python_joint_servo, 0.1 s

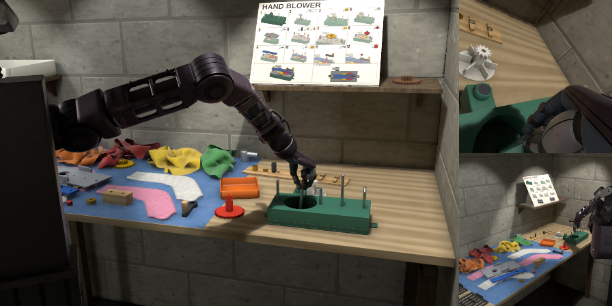R joints 35 116 -91 78 81 -27 78, 120 -734 101, 0 0 -100, -2 -100 0, 0, tips 12 34 104, 20 45 105, 5 47 105, -8 34 51, -18 34 46. Torso joints 638. Base. Camera -992 -181 579, 91 -28 -29, -31 -95 -4
arm.servo_j([0.612, 2.026, -1.590, 1.363, 1.411, -0.477, 1.365])
arm.gripper.move(0.000)
arm.move_thumb(0.012, 0.034, 0.104)
arm.move_index(0.020, 0.045, 0.105)
arm.move_middle(0.005, 0.047, 0.105)
arm.move_ring(-0.008, 0.034, 0.051)
arm.move_little(-0.018, 0.034, 0.046)
torso.move(0.638)
base.move(0.000, 0.000, 0.000)

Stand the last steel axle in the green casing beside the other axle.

arm.servo_j([0.611, 2.027, -1.588, 1.364, 1.410, -0.478, 1.366])
arm.move_thumb(0.012, 0.038, 0.103)
arm.move_index(0.020, 0.043, 0.104)
arm.move_middle(0.005, 0.044, 0.104)
arm.move_ring(-0.008, 0.034, 0.052)
